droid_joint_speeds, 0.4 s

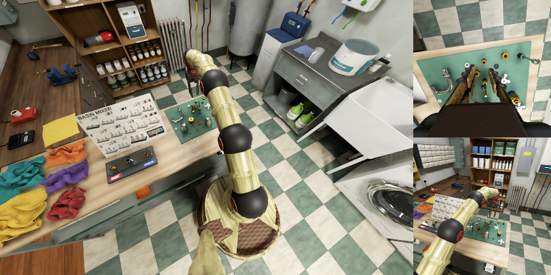R joints 4 55 9 46 0 71 -4, 837 -58 118, -2 1 -100, 0 -100 -1, 34. Torso joints 245. Base. Camera 46 165 860, 46 -19 -87, -38 -93 0

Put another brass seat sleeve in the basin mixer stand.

[0.02, 0.08, -0.03, -0.08, 0.00, 0.04, -0.02, 0.74, 0.000, 0.000, 0.000, 0.000]
